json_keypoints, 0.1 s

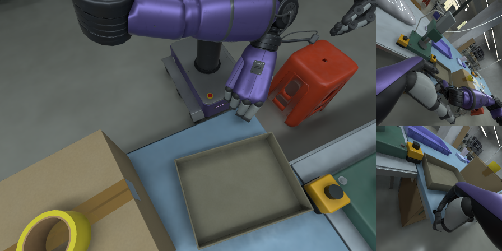R 678 -208 9, 0 0 -100, 69 -72 0, 0, tips 29 66 196, 31 100 198, 11 75 128, -17 72 110, -37 68 103. L 572 55 333, -12 -98 -17, -93 5 35, 168, tips 26 18 216, 37 -182 218, 7 -183 219, -22 -184 213, -49 -181 180. Camera 941 -565 669, -41 16 -90, 41 91 -2
{"right": {"points": [677.5, -207.7, 129.2, 670.8, -200.5, 9.2, 684.6, -215.0, 9.2], "thumb": [29.1, 66.1, 195.6], "index": [31.1, 99.6, 198.3], "middle": [11.0, 75.3, 127.7], "ring": [-17.1, 71.7, 109.6], "little": [-37.3, 68.4, 102.8]}, "left": {"points": [586.4, 173.0, 353.1, 484.4, 60.5, 366.5, 660.0, 50.5, 300.0], "thumb": [26.3, 18.5, 216.2], "index": [36.9, -182.3, 218.3], "middle": [7.0, -182.9, 219.3], "ring": [-21.9, -184.0, 212.7], "little": [-49.1, -180.7, 180.0]}}

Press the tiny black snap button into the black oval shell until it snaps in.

{"right": {"points": [676.6, -206.7, 133.5, 667.2, -196.8, 13.5, 686.0, -216.7, 13.5], "thumb": [29.1, 57.4, 195.6], "index": [30.3, 107.1, 198.2], "middle": [10.4, 76.3, 130.2], "ring": [-17.5, 71.8, 112.9], "little": [-36.7, 68.7, 103.4]}, "left": {"points": [586.3, 173.0, 353.1, 484.3, 60.4, 366.4, 659.9, 50.5, 300.0], "thumb": [26.2, 18.5, 216.2]}}
